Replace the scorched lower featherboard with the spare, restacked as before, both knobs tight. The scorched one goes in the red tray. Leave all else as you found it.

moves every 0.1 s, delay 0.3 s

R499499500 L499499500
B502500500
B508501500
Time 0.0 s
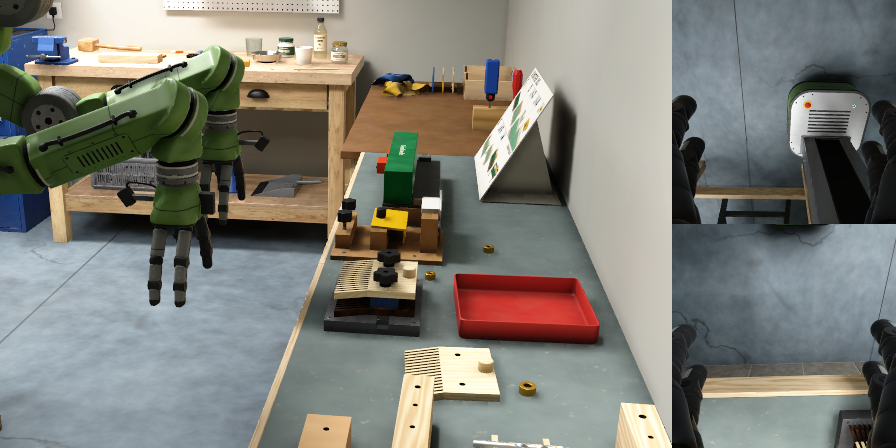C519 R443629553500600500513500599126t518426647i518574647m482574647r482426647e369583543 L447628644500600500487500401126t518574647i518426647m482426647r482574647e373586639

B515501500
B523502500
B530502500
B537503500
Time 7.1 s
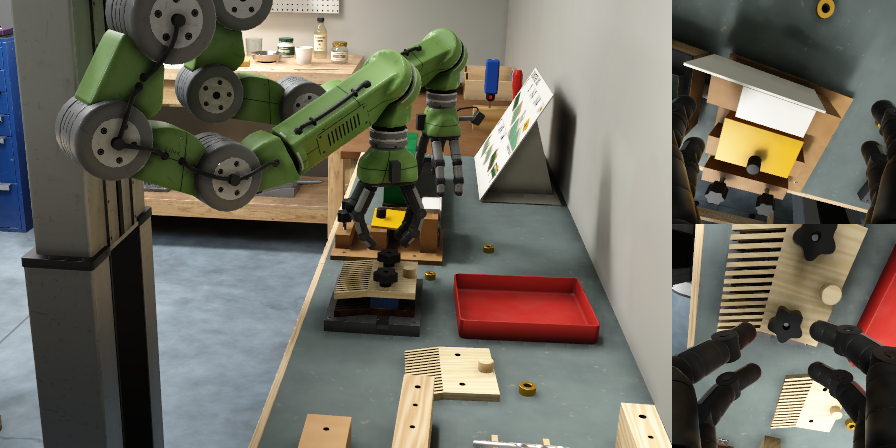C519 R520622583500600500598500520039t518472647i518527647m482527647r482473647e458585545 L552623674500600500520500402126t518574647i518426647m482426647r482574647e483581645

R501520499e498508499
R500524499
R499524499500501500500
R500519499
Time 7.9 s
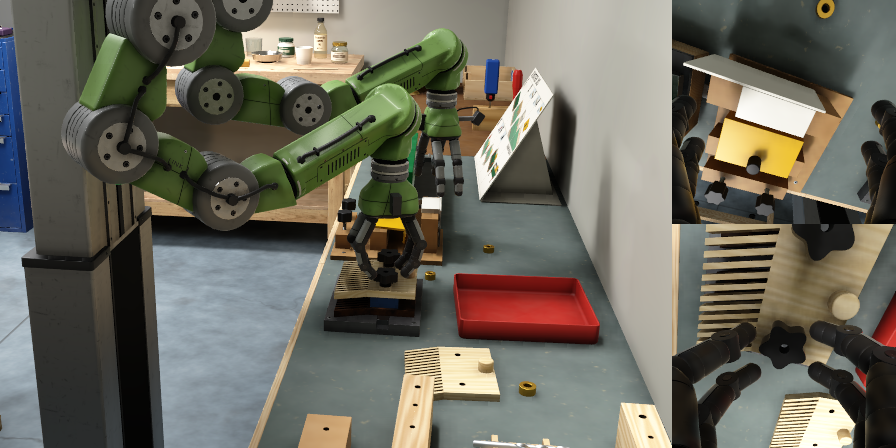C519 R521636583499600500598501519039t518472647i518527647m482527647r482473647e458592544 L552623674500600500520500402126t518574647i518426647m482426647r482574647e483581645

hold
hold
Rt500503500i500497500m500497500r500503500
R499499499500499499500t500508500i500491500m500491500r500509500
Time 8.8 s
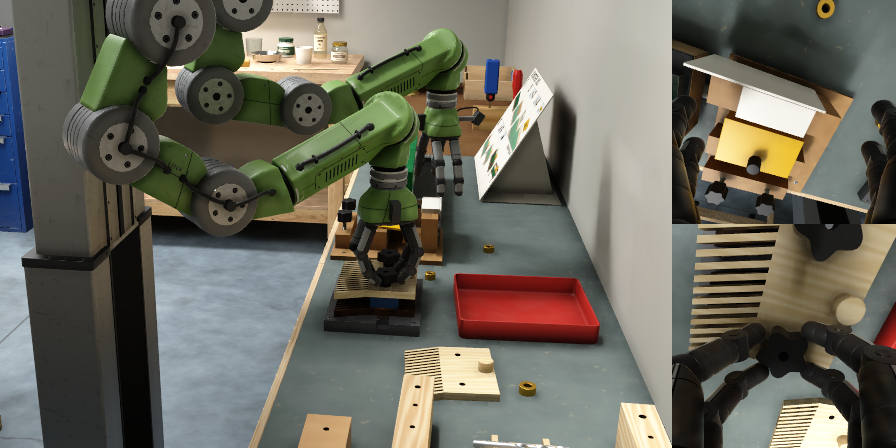C519 R521638583501600500598500520022t518481647i518520647m482519647r482481647e457594544 L552623674500600500520500402126t518574647i518426647m482426647r482574647e483581645

R499499499500496500500t500521489i500467482m500470483r500531482
R499499499500477500500t500515494i500475489m500480491r500524489
R499498499500457500500t499514494i500477489m500481491r500523489
R499498499500447500500i500476489r500524489
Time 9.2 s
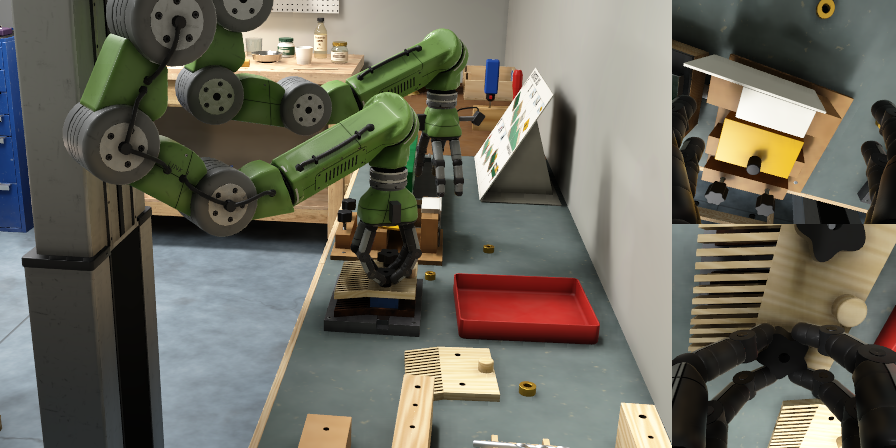C519 R521638583500600500598500522010t519487644i518513644m482510643r482488644e457594544 L552623674500600500520500402126t518574647i518426647m482426647r482574647e483581645

R499499499500444500500t499516493i500473487m500478489r500525487
R499499499500444500500t500518492i500471486m500476488r500527486
R499499499500444500500i500472486e499488499 Le501501500
R498499499500444500500t499516493i500474487m500479489r500524488
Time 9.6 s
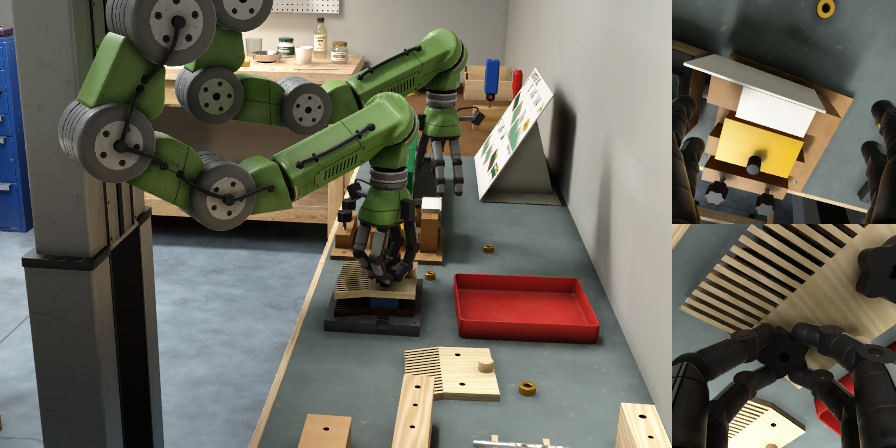C519 R521638583500600500566500575010t519487645i518514645m482510644r482488645e456592544 L552623674500600500520500402126t518574647i518426647m482426647r482574647e483581645

R498499499500444500500t499513494i500477489m500482491r500521490
R498500499500444500500t499511495i500480491m500485493r500518492
R498500499500444500500t499509496i500482492m500487494r500516493e501498500
R498499499500444500500t499508496i500484493m500489495r500515493
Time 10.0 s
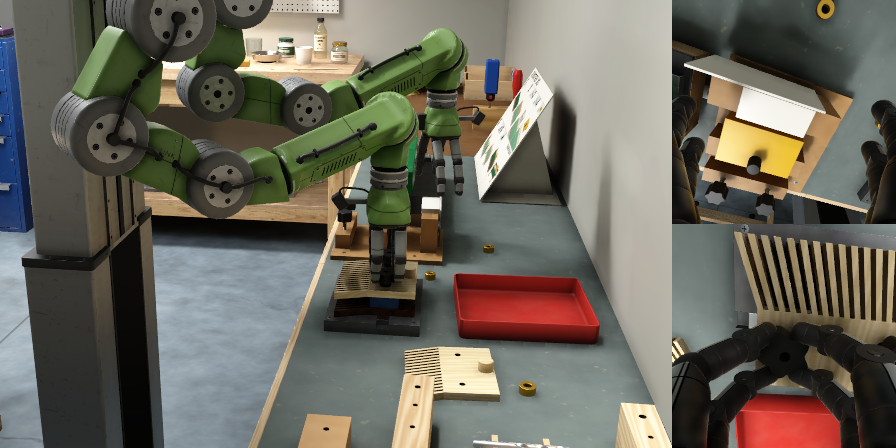C519 R521638583500600500488500599010t519488645i518514645m482510644r482488645e456587543 L552623674500600500520500402126t518574647i518426647m482426647r482574647e483581645

R498500499500444500500t499508497i500485494m500490496r500514494e501501501
R498500498500444500500i500486494r500513494
R498500498500444500500i500485494r500514494
R499500498500444500500
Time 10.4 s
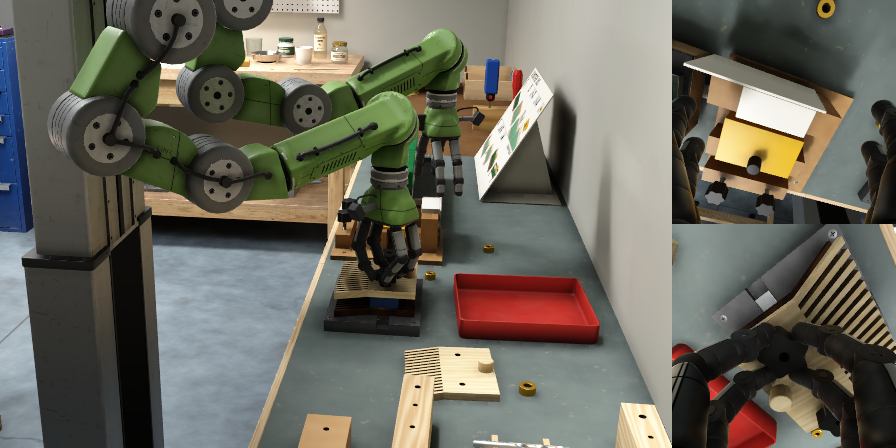C519 R521638583500600500419500558011t519487645i518514645m482511645r482487645e456585543 L552623674500600500520500402126t518574647i518426647m482426647r482574647e483581645

R499500498500444500500
R499500498500444499500t500508497i500486495m500491497r500513495
R499500498500444499500i500487495
R499500498500444500500
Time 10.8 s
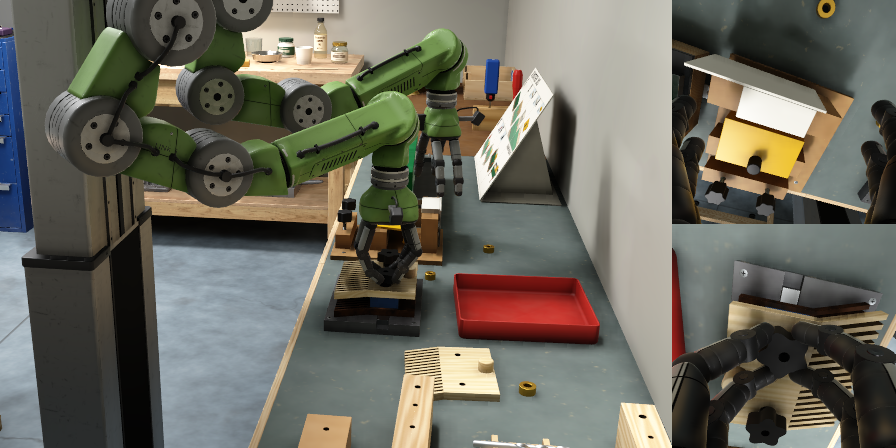C519 R521638583499600500402499479011t518487646i518514646m482511645r482487645e456583543 L552623674500600500520500402126t518574647i518426647m482426647r482574647e483581645

R499500498500444500500t500507497m500492497r500512495
R499500498500444500500i500488495
R499500498500444500500m500493497r500511495
R499500498500444500500t499506497
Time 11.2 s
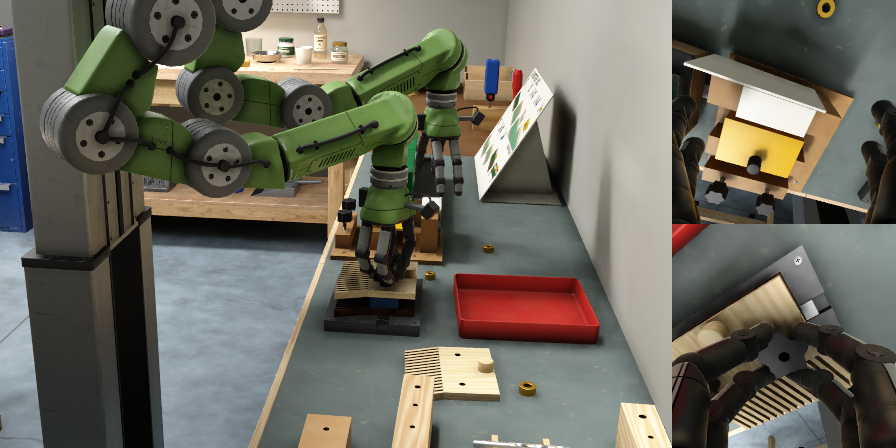C519 R521637583499600500450500413011t519486646i518514646m482511645r482487645e455580543 L552623674500600500520500402126t518574647i518426647m482426647r482574647e483581645

R499500499500447500500i500489496
R499500499500467500500t499507497i500488495r500513495
R499500499501488500500t500509497i500485494m500490496r500515494
Rt500511496i500483493m500488495r500517493
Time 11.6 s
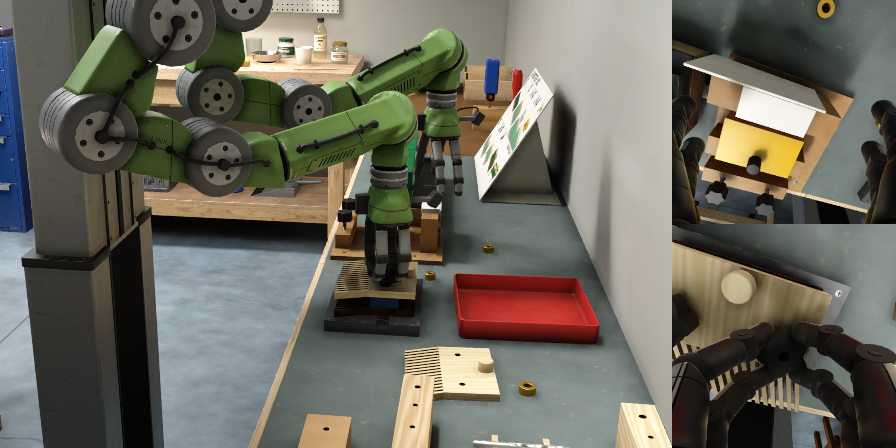C519 R521637583500600499530500405012t519486645i518514646m482511645r482487645e455579543 L552623674500600500520500402126t518574647i518426647m482426647r482574647e483581645

hold
Rt500508497i500487495m500491497r500513495
Rt500502499i500496499m500497499r500504499e501504500
Rt500499500i500501500m500501500r500499500
R499500499500501500500t500498500i500501500m500501500r500499500
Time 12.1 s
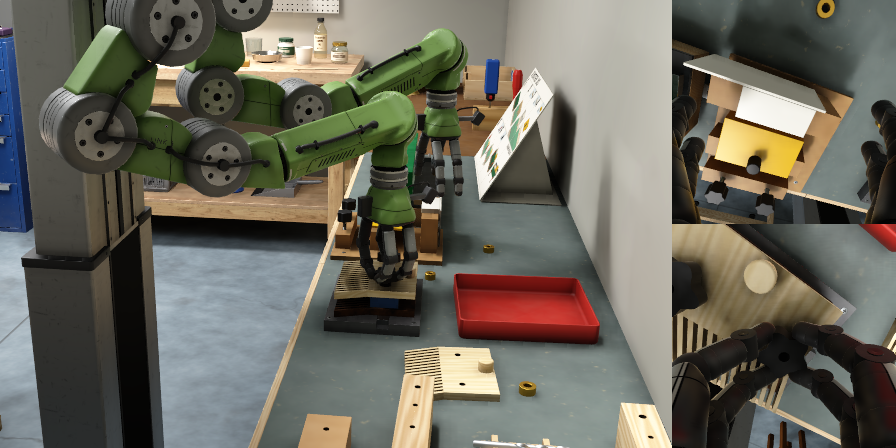C519 R521637583500600500549500413011t519487645i518514646m482511645r482487645e455579543 L552623674500600500520500402126t518574647i518426647m482426647r482574647e483581645

Rt500498500i500502500m500502500r500498500
Rt500498500i500503500m500503500r500498500
R499500499500505500500t500494500i500507500m500509500r500494500
R499500499500524500500t499491500i500512500m500515501r500490500
